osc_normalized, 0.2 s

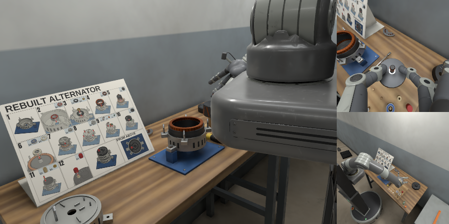R 361 -466 151, 65 27 -71, 39 -92 0, 29, tips 0 -27 176, 30 125 157, 0 25 178, -30 123 159. Base. Camera 21 530 433, 47 -82 -31, -88 -48 -7

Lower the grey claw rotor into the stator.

[0.000, 0.000, 0.000, 0.000, 0.000, 0.000, 0.73, 0.000, 0.034, -0.001, 0.000, 0.000, 0.000, 0.000, -0.033, -0.001, 0.000, 0.000, 0.000, 0.000, 0.000, 0.000]
